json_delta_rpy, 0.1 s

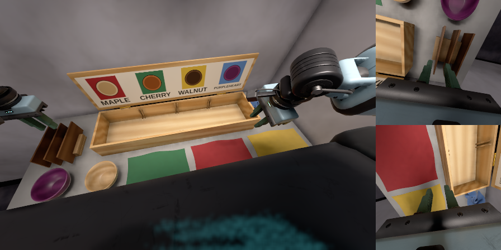R 358 -303 200, 20 0 -98, 98 0 20, 30. L 502 441 171, -1 0 -100, 1 100 0, 30. Base. Head -12 55. Camera 146 -14 552, 56 -11 -82, -20 -98 0

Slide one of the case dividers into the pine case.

{"left": {"position": {"x": -1.2, "y": 0.0, "z": -8.8}, "grip": 0.23}}
